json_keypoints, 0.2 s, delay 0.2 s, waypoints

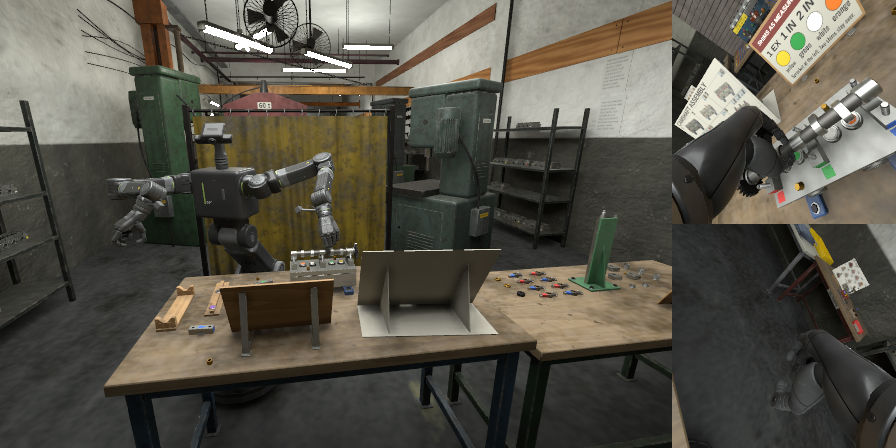R 532 -45 203, -5 -10 -99, 90 -43 0, 18, tips 17 24 107, 17 70 108, 6 43 74, -10 40 66, -22 39 60. L 248 649 154, -6 13 -99, -90 -43 0, 6, tips 15 -31 124, 16 -60 125, 7 -45 63, -10 -43 56, -22 -42 51. Base. Camera 1398 1050 590, -92 -29 -26, -30 95 -1
{"right": {"points": [537.5, -33.5, 321.9, 514.5, -36.9, 202.7, 548.5, -53.2, 202.6], "thumb": [16.7, 24.0, 106.8], "index": [17.0, 70.0, 107.7], "middle": [6.5, 43.4, 74.0], "ring": [-9.7, 40.4, 66.0], "little": [-21.7, 39.2, 59.9]}, "left": {"points": [255.6, 633.5, 272.3, 236.4, 643.1, 153.6, 259.8, 654.2, 153.5], "thumb": [15.4, -31.5, 124.2], "index": [15.6, -60.2, 125.1], "middle": [6.9, -44.6, 62.5], "ring": [-10.1, -43.0, 55.9], "little": [-22.0, -42.0, 50.6]}, "base": [0.0, 0.0, 0.000]}

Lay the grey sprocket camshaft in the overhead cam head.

{"right": {"points": [536.9, -34.0, 322.1, 513.7, -37.3, 202.9, 548.7, -53.6, 202.7], "thumb": [16.6, 24.1, 106.8], "index": [16.9, 70.0, 107.6], "middle": [6.5, 43.1, 72.5], "ring": [-9.7, 39.9, 65.3], "little": [-21.4, 38.4, 59.2]}, "left": {"points": [255.6, 632.3, 264.1, 239.1, 643.3, 145.3, 257.2, 651.9, 145.3], "thumb": [18.0, -62.6, 111.0], "index": [21.7, -30.4, 110.2], "middle": [6.8, -44.6, 62.5], "ring": [-10.2, -43.2, 55.8], "little": [-21.7, -42.1, 50.5]}, "base": [0.3, -0.7, -0.001]}
